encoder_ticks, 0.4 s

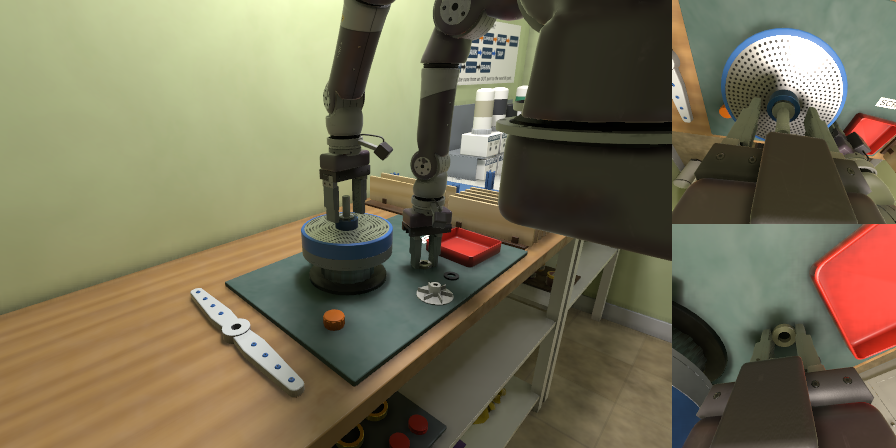R joints -7 65 22 90 -1 3 38, 413 -145 886, 0 0 -100, -50 -86 0, 33. L joints -23 55 20 67 -1 38 23, 510 4 1019, -1 1 -100, -1 -100 -1, 64. Torso joints 917. Base. Camera -6 497 1266, 69 -62 -36, -68 -74 -3
1966,2792,2299,3067,2038,2079,2485,33,1791,2676,2278,2809,2041,2480,2306,64,917,0,0,2048

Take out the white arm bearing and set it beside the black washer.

1967,2795,2298,3065,2046,2079,2476,48,1790,2697,2281,2797,2041,2470,2306,40,917,0,0,2048
